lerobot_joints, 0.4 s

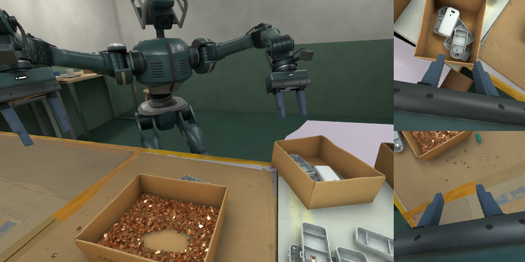R joints 113 54 -105 62 -73 85 -24, 578 -422 215, 24 15 -96, 52 -85 0, 58. L joints 108 32 -113 72 -82 50 19, 673 174 158, 52 -20 -83, -37 -93 -1, 50. Torso joints 265. Camera 1033 -291 362, -83 37 -42, 43 90 -7
{"right_j1.pos": 112.6, "right_j2.pos": 54.4, "right_j3.pos": -104.6, "right_j4.pos": 62.2, "right_j5.pos": -73.3, "right_j6.pos": 84.6, "right_j7.pos": -24.3, "right_grip.pos": 53, "left_j1.pos": 107.6, "left_j2.pos": 31.6, "left_j3.pos": -113.1, "left_j4.pos": 72.0, "left_j5.pos": -82.2, "left_j6.pos": 49.8, "left_j7.pos": 18.5, "left_grip.pos": 45, "t1.pos": 265.3}

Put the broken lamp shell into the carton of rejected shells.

{"right_j1.pos": 112.7, "right_j2.pos": 54.5, "right_j3.pos": -104.6, "right_j4.pos": 62.4, "right_j5.pos": -73.4, "right_j6.pos": 84.6, "right_j7.pos": -24.2, "right_grip.pos": 53, "left_j1.pos": 110.9, "left_j2.pos": 35.0, "left_j3.pos": -112.9, "left_j4.pos": 77.4, "left_j5.pos": -82.5, "left_j6.pos": 52.0, "left_j7.pos": 20.2, "left_grip.pos": 45, "t1.pos": 265.3}
